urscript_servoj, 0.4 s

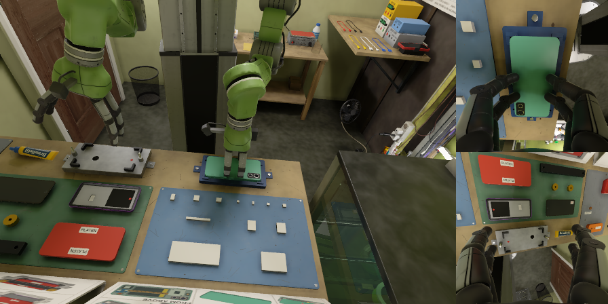R joints -1 -64 96 83 101 145 -145, 354 -276 202, 6 -33 -94, -19 -93 31, 126, tips 18 -74 147, 18 74 147, -18 74 147, -18 -74 147. L joints -25 -26 37 97 52 -137 66, 347 70 34, 1 0 -100, -98 20 -1, 43, tips 19 30 146, 18 -29 146, -18 -29 146, -18 30 146. Torso joints 773. Base. Camera 797 -47 550, -69 15 -71, 14 99 7
servoj([-0.0177, -1.1121, 1.6772, 1.4561, 1.7685, 2.5325, -2.5315]) # right
rq_move(0) # right
set_thumb([0.018, -0.074, 0.147]) # right
set_index([0.018, 0.074, 0.147]) # right
set_middle([-0.018, 0.074, 0.147]) # right
set_ring([-0.018, -0.074, 0.147]) # right
servoj([-0.4443, -0.4585, 0.6478, 1.6903, 0.9028, -2.3882, 1.1463]) # left
rq_move(169) # left
set_thumb([0.019, 0.030, 0.146]) # left
set_index([0.018, -0.029, 0.146]) # left
set_middle([-0.018, -0.029, 0.146]) # left
set_ring([-0.018, 0.030, 0.146]) # left
set_torso([0.773])
set_base([0.000, 0.000, 0.0000])

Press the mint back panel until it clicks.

servoj([-0.0178, -1.1092, 1.6837, 1.4479, 1.7656, 2.5358, -2.5347]) # right
servoj([-0.4422, -0.4442, 0.6102, 1.6795, 0.8727, -2.3395, 1.1109]) # left
rq_move(189) # left
set_thumb([0.019, 0.024, 0.145]) # left
set_index([0.018, -0.020, 0.145]) # left
set_middle([-0.018, -0.021, 0.145]) # left
set_ring([-0.018, 0.022, 0.144]) # left
set_torso([0.771])
set_base([0.000, 0.000, -0.0002])
